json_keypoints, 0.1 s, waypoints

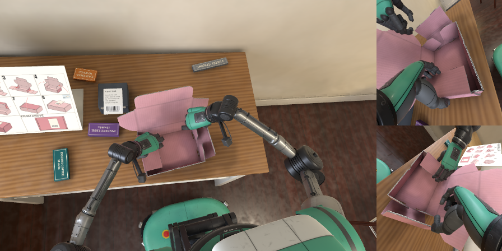R 479 -31 161, 15 -22 -96, 9 97 -21, 18, tips 17 23 107, 17 68 108, 6 43 75, -10 40 66, -22 39 59. L 441 161 66, 6 5 -100, -35 94 2, 75, tips 15 -4 124, 22 -90 125, 4 -99 125, -12 -93 121, -28 -91 109. Base. Camera 203 191 1105, 28 -19 -94, -23 -97 13
{"right": {"points": [460.9, -5.4, 276.9, 477.0, -49.9, 165.1, 480.2, -13.1, 157.3], "thumb": [16.8, 22.9, 106.7], "index": [17.4, 68.0, 107.8], "middle": [6.2, 43.2, 74.5], "ring": [-9.6, 40.4, 66.1], "little": [-21.5, 38.6, 59.2]}, "left": {"points": [432.8, 155.1, 186.1, 424.1, 205.5, 67.5, 457.1, 115.9, 65.4], "thumb": [15.1, -3.9, 123.9], "index": [21.6, -89.8, 125.1], "middle": [3.8, -98.9, 125.2], "ring": [-12.3, -92.6, 121.4], "little": [-27.6, -90.9, 108.7]}, "base": [0.0, 0.0, 0.000]}

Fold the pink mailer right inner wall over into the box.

{"right": {"points": [469.5, 5.7, 212.9, 487.2, -47.9, 106.0, 489.5, -19.6, 96.4], "thumb": [16.9, 27.7, 105.6], "index": [17.8, 63.5, 106.3], "middle": [6.1, 43.1, 73.9], "ring": [-9.7, 40.4, 65.2], "little": [-21.3, 38.5, 59.4]}, "left": {"points": [434.2, 155.3, 184.7, 425.3, 204.4, 66.1, 457.4, 117.7, 63.9], "thumb": [16.0, -6.7, 124.2], "index": [21.6, -89.5, 125.1], "middle": [3.8, -98.7, 125.2], "ring": [-12.6, -91.7, 121.8], "little": [-27.5, -90.8, 108.9]}, "base": [0.0, 0.2, 0.001]}
